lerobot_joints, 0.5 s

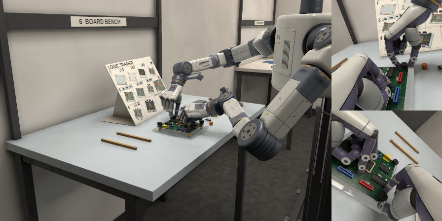R joints 46 64 -60 106 85 -50 -24, 501 -245 40, 0 0 -100, 55 83 0, 10, tips 16 29 124, 15 65 126, 7 45 70, -10 41 62, -22 41 56. L joints 38 8 -84 104 -20 -67 98, 450 -179 30, 31 -51 -80, -92 5 -39, 0, tips 21 -44 81, 17 -51 125, 6 -44 74, -10 -40 66, -22 -39 59. Torso joints 675. Base. Camera 573 1092 433, -3 -96 -27, -100 3 0
{"right_j1.pos": 45.9, "right_j2.pos": 64.0, "right_j3.pos": -59.8, "right_j4.pos": 105.9, "right_j5.pos": 84.6, "right_j6.pos": -50.1, "right_j7.pos": -24.3, "right_grip.pos": 11, "right_thumb_x.pos": 15.8, "right_thumb_y.pos": 29.3, "right_thumb_z.pos": 124.3, "right_index_x.pos": 15.1, "right_index_y.pos": 64.7, "right_index_z.pos": 125.9, "right_middle_x.pos": 6.5, "right_middle_y.pos": 44.8, "right_middle_z.pos": 69.8, "right_ring_x.pos": -10.1, "right_ring_y.pos": 40.9, "right_ring_z.pos": 62.1, "right_little_x.pos": -21.7, "right_little_y.pos": 40.5, "right_little_z.pos": 55.8, "left_j1.pos": 37.8, "left_j2.pos": 8.5, "left_j3.pos": -83.9, "left_j4.pos": 104.1, "left_j5.pos": -20.4, "left_j6.pos": -67.0, "left_j7.pos": 98.4, "left_grip.pos": 0, "left_thumb_x.pos": 21.1, "left_thumb_y.pos": -44.2, "left_thumb_z.pos": 80.5, "left_index_x.pos": 16.7, "left_index_y.pos": -50.6, "left_index_z.pos": 125.3, "left_middle_x.pos": 5.9, "left_middle_y.pos": -43.8, "left_middle_z.pos": 74.4, "left_ring_x.pos": -10.4, "left_ring_y.pos": -40.1, "left_ring_z.pos": 66.5, "left_little_x.pos": -22.3, "left_little_y.pos": -39.0, "left_little_z.pos": 59.3, "t1.pos": 674.6, "forward.pos": 0.0, "left.pos": 0.0, "turn_left.pos": 0.0}

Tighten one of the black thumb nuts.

{"right_j1.pos": 46.0, "right_j2.pos": 63.7, "right_j3.pos": -59.8, "right_j4.pos": 105.2, "right_j5.pos": 85.0, "right_j6.pos": -50.3, "right_j7.pos": -24.8, "right_grip.pos": 0, "right_thumb_x.pos": 2.1, "right_thumb_y.pos": 37.3, "right_thumb_z.pos": 123.5, "right_index_x.pos": 28.1, "right_index_y.pos": 56.6, "right_index_z.pos": 125.1, "right_middle_x.pos": 6.5, "right_middle_y.pos": 44.8, "right_middle_z.pos": 68.9, "right_ring_x.pos": -10.1, "right_ring_y.pos": 40.9, "right_ring_z.pos": 62.2, "right_little_x.pos": -21.4, "right_little_y.pos": 40.6, "right_little_z.pos": 55.9, "left_j1.pos": 37.6, "left_j2.pos": 8.2, "left_j3.pos": -84.1, "left_j4.pos": 101.9, "left_j5.pos": -19.7, "left_j6.pos": -66.1, "left_j7.pos": 98.6, "left_grip.pos": 0, "left_thumb_x.pos": 21.1, "left_thumb_y.pos": -44.3, "left_thumb_z.pos": 80.5, "left_index_x.pos": 14.7, "left_index_y.pos": -57.6, "left_index_z.pos": 126.3, "left_middle_x.pos": 5.9, "left_middle_y.pos": -43.9, "left_middle_z.pos": 74.5, "left_ring_x.pos": -10.4, "left_ring_y.pos": -40.1, "left_ring_z.pos": 66.4, "left_little_x.pos": -22.3, "left_little_y.pos": -39.0, "left_little_z.pos": 59.2, "t1.pos": 673.8, "forward.pos": 0.0, "left.pos": 0.0, "turn_left.pos": 0.0}
